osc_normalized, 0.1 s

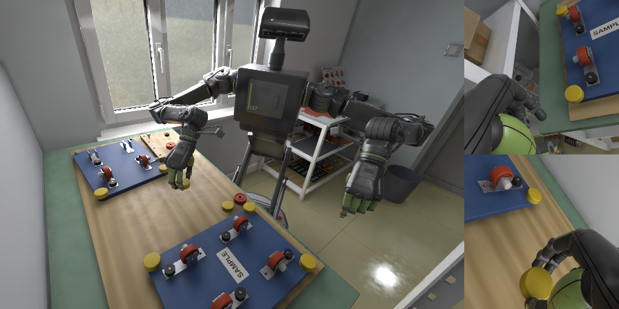R 506 -148 105, 1 0 -100, 100 -2 1, 33, tips 14 22 124, 25 70 125, 6 70 125, -10 43 56, -22 42 51. L 477 334 176, 0 0 -100, -99 17 0, 14, tips 15 -26 124, 15 -67 125, 6 -43 74, -9 -40 66, -21 -39 59. Base. Camera 972 176 565, -81 -28 -52, -37 93 8

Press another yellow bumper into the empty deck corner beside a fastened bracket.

[-0.010, -0.144, 0.001, 0.004, 0.006, -0.092, 0.63, 0.000, 0.000, 0.000, 0.000, 0.000, 0.000, 0.000, 0.000, 0.000, 0.000, 0.000, 0.000, 0.000, 0.000, 0.000, -0.001, -0.002, 0.001, 0.000, 0.000, 0.000, 0.70, 0.000, 0.000, 0.000, 0.000, 0.000, 0.000, 0.000, 0.000, 0.000, 0.000, 0.000, 0.000, 0.000, 0.000, 0.000, 0.000, 0.000, 0.000]
